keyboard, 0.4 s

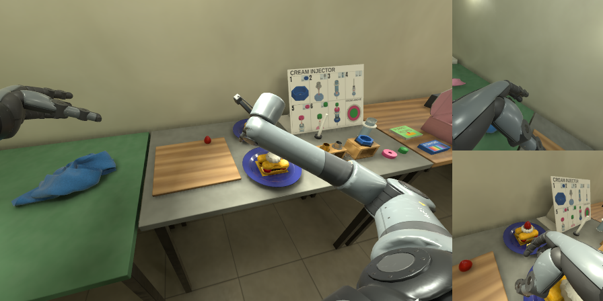R 77 388 570, -42 88 22, 59 8 81, 30, tips 17 14 123, 26 78 125, 6 44 75, -13 40 67. L -310 171 351, 45 52 73, 83 5 -55, 96, tips 17 13 122, 29 -106 123, 6 -107 125, -18 -107 121. Base. Head -23 39. Camera 503, 0 63 78, 100 0 0

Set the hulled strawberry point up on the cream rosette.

R> a74 f7 w44 q1 x3 thumb 0 1 0 index 0 2 0
